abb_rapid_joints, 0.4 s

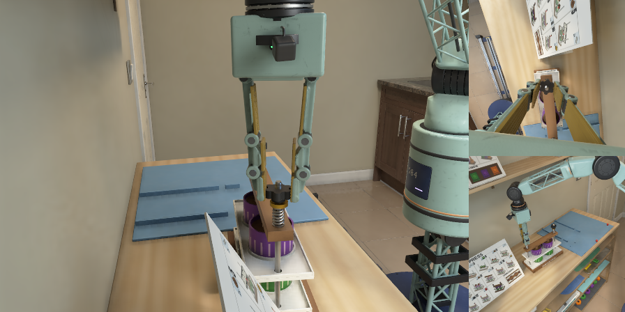R joints -37 48 62 0 70 -33, 803 585 260, -1 0 -100, 94 -34 0, 37. Torso joints 155. Camera 957 1107 486, -16 -93 -32, -98 17 -3
MoveAbsJ [-37.1,48.4,62.1,0.0,69.9,-33.0], vmax, fine, tool0;
g_MoveTo 36.7;
Set_torso [155.0];

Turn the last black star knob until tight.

MoveAbsJ [-37.2,48.4,62.2,0.1,69.9,4.0], vmax, fine, tool0;
g_MoveTo 31.1;
